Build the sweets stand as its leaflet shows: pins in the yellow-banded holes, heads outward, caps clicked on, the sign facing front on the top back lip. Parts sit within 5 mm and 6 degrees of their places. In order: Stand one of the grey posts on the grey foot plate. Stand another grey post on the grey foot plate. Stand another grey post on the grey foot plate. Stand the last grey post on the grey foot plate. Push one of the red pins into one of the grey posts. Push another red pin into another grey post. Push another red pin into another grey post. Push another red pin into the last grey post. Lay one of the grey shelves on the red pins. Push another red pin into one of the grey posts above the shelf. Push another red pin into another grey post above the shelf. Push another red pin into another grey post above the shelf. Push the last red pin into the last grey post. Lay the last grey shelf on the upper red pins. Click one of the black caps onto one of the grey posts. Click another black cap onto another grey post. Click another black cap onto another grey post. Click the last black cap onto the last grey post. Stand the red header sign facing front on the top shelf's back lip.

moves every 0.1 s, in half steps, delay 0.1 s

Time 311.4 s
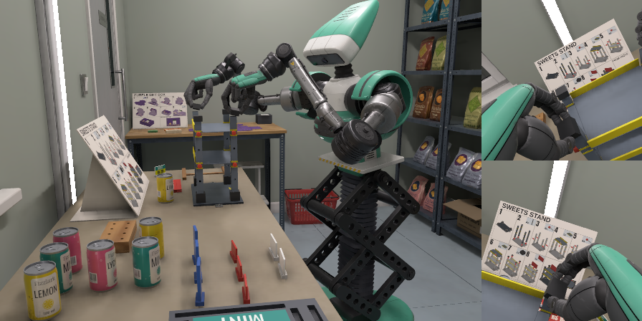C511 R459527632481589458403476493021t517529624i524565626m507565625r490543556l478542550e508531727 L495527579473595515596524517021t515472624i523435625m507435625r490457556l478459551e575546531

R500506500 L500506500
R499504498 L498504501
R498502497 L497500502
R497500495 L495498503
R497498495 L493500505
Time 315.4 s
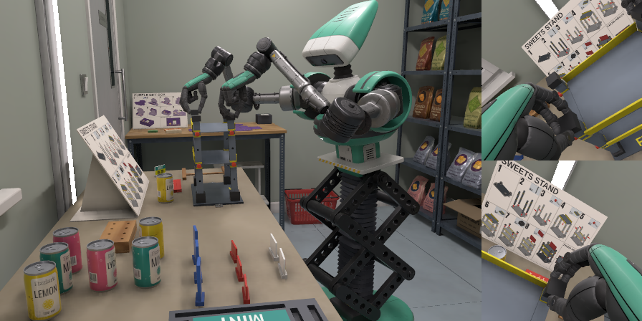C511 R457531631501598482401499490020t518530624i528564625m510565625r490543556l478542551e501527713 L493531580498600497599503515009t518464622i528430626m504450620r490457556l478459551e567531533

hold
hold
R504498499t503542479i492478491m496478489 L500494503t503464481i493528490
R504502499t501521493i496490497m497490496 L501500502t501483493i496513497m501503498
Rt500499500i501500500m499500500 Lt500501500i499500500m500499500
Rt500499500i502501500m499501500 Li500499500
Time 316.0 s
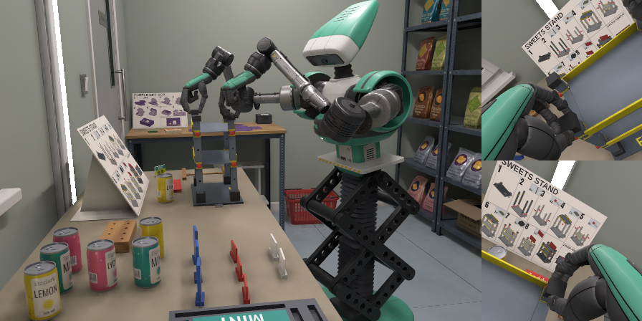C511 R457531631500598482401498490021t518529624i526565626m511565625r490543556l478542551e501527714 L493531580498600497599503515010t518465623i528430626m505449620r490457556l478459551e567531533

Rt500499500i502501500m501501500 Lt499501500i500499500m499498500
R500500497t500499500i501502500m500502500 Lt499501499i500498499m500497500
Rt500497499i501503499m500503499 Lt499503500i500496500m500495501
R500498500t499493499i499507499m499508499r500500503l500498504 L500496503t498511501i498493499m500483504r500502503l500500503
R501484502t498495500i496505500m498506500r500499503l500499503 L500486503i497497500m500479505r500502507l500501503
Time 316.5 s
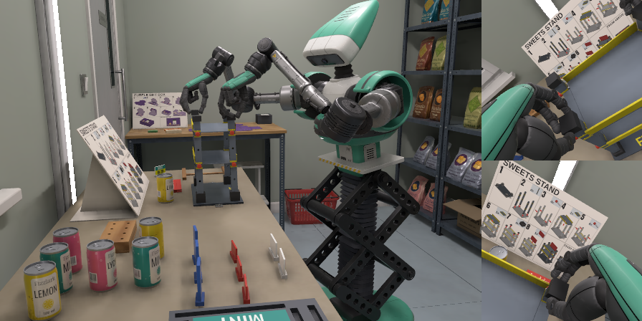C511 R457531630500598481401498489027t518526624i529568626m510569625r490543556l478542551e501527714 L493531580498600497599503515017t518468622i528426626m504446620r490457556l478459551e567531533

R501472502m497502501r500498507l501498505 L501476502t498507501i497502499m502486503r500500505l501502506
R500468500i497500500r500499504l500499503 L500472500i498505500m502495502r500500502
R500474500i498499500m499498500r500500504 L502476499i499504500r500500502l500500503e498476501
R502484499r500500502l500500502 L502486499t499500500l500500502e503480498
Rr500500502 L500494500t499500500i499501500r500500502l500500502
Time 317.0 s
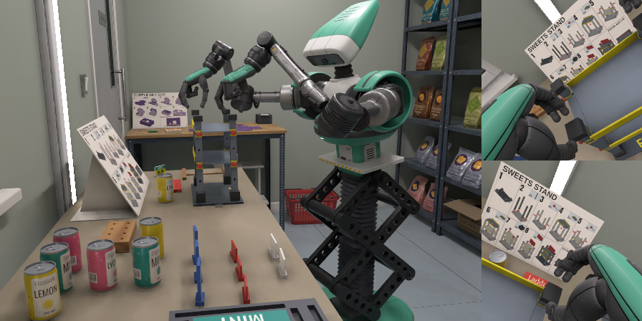C511 R457526630500598481401498489037t516521624i524573625m507573625r490541562l478540556e501525712 L493526580498600497599503515036t516478624i524426626m506427625r490459562l479461557e566528534

R501500502r500500502l501500502 Lr500500502
Rt499501500
Rr500499501l500500501 Lt500501501r500501501
Rr500499501l500500501 L501508504500504497500r500501501
L499516508503506493500t500501500
